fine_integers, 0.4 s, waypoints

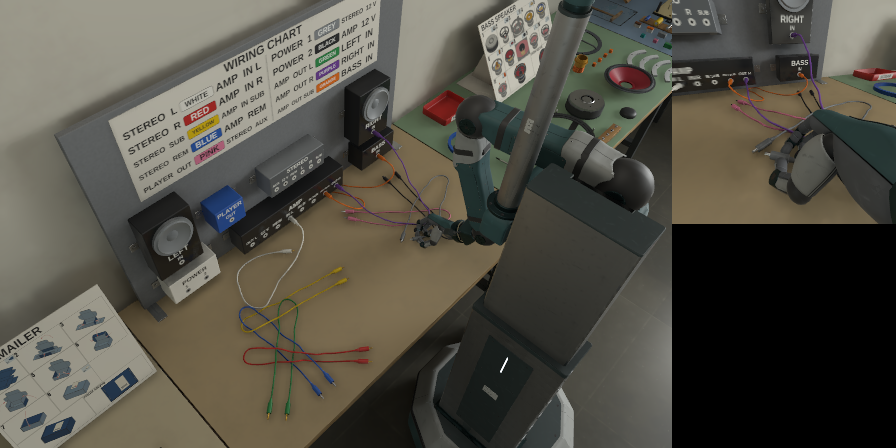R -30 415 7, -55 38 -74, 56 83 0, 1, tips 18 34 106, 19 56 107, 7 44 66. Base. Camera -920 -164 1326, 44 46 -77, 72 -70 0
-2980,41530,746,-7172,-23191,-2733,55,1797,3418,10620,1864,5583,10748,657,4363,6576,0,0,0

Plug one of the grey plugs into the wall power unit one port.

-2957,41609,3558,-7200,-23196,-2775,0,1817,3893,10364,1949,5072,10480,657,4408,6360,18,0,-3
